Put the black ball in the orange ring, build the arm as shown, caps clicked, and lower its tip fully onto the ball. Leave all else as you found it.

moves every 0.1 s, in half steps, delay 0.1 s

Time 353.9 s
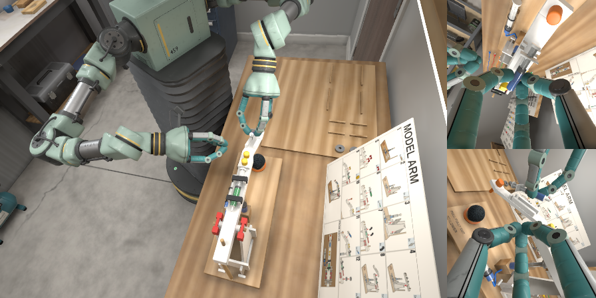C554 R484646358593534514528461412000t500492646i506504647m493504647e362640365 L508642365482577438567556549008t500508647i518490647m493497646e546603466

L499504497504504500500
L499506495506506501500
L498508496506506501500
L499506497
L500504500502502501500
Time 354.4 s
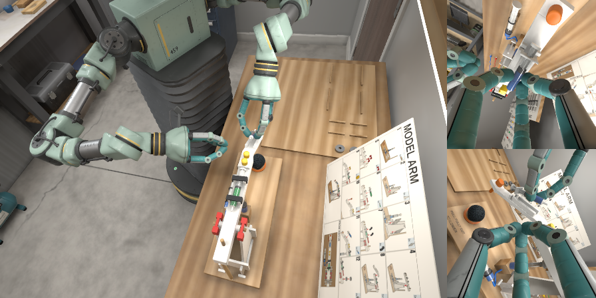C554 R484646358593534514528461412000t500492646i506504647m493504647e362640365 L507643363479579442568554549008t500508647i518490647m493497646e544604464

L500502500
L498504499
L498504499
L498506499
hold
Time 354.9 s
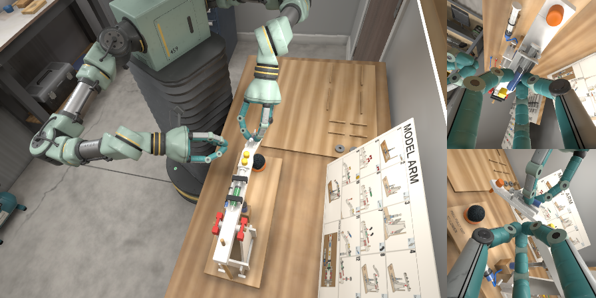C554 R484646358593534514528461412000t500492646i506504647m493504647e362640365 L507645362479579442568554549008t500508647i518490647m493497646e544605463

hold
hold
Lt500497498i494504497
Lt500501499i496503498m500499499
Lt500509500i499501499m493495500
Lt500513500i502499499m489492500
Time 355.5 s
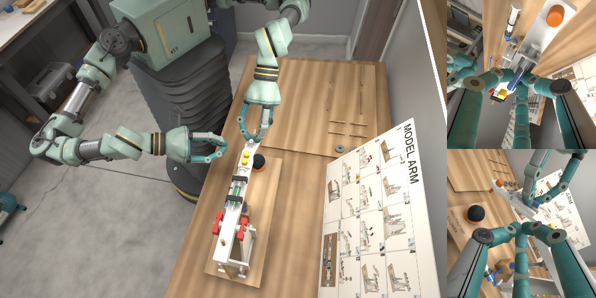C554 R484646358593534514528461412000t500492646i506504647m493504647e362640365 L507646362479579442568554549011t500511646i517490647m491496646e543605463

Lt500513500m488492500
hold
Lm496498500
Lt500502500
Lt500500501
Lt500499500
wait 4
L500496504
L502492508
L504482516
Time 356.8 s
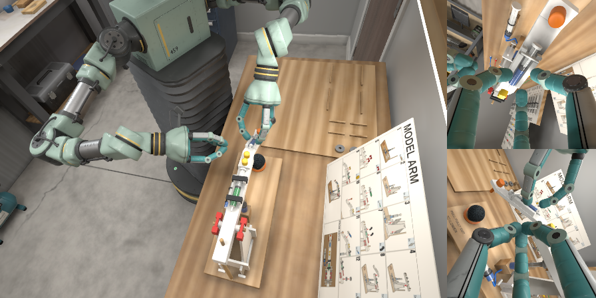C554 R484646358593534514528461412000t500492646i506504647m493504647e362640365 L507645362479579442568554549029t500522646i519489646m480489646e543605463

L506472522
L508466526
L510464527
L508470526
L507476520
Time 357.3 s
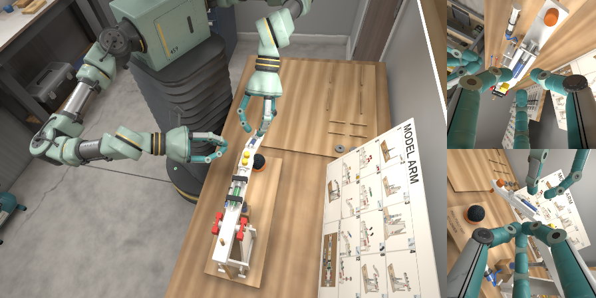C554 R484646358593534514528461412000t500492646i506504647m493504647e362640365 L509640366479579442568554549029t500522646i519489646m480489646e546601467

L503484514
hold
hold
hold
L499490502
L498478503
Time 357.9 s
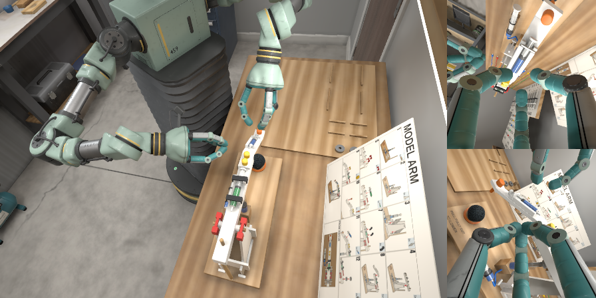C554 R484646358593534514528461412000t500492646i506504647m493504647e362640365 L509638368479579442568554549029t500522646i519489646m480489646e546600468

L498460503
L500448504
L500450504
L500460504
L500476504
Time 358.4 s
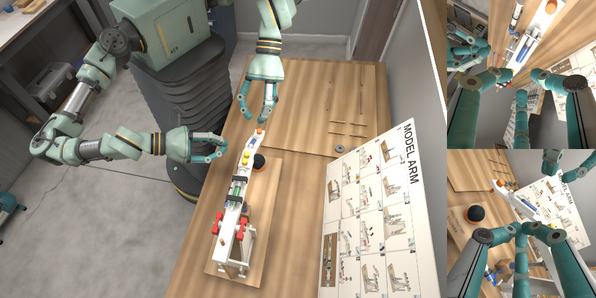C554 R484646358593534514528461412000t500492646i506504647m493504647e362640365 L509630368479579442568554549029t500522646i519489646m480489646e545595468

hold
hold
hold
B502498496
B508491486
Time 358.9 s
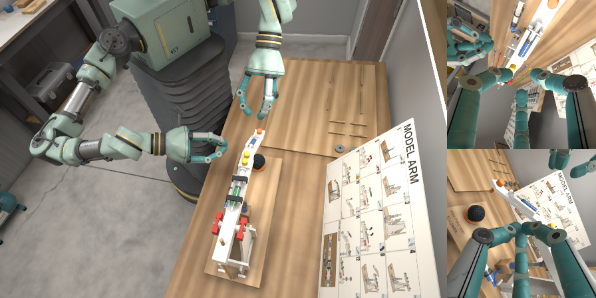C554 R484646358593534514528461412000t500492646i506504647m493504647e362640365 L509628368479579442568554549029t500522646i519489646m480489646e545595468

B517481472
B526471457
R496506488501500498500 B533463444
B537457435
B540453430
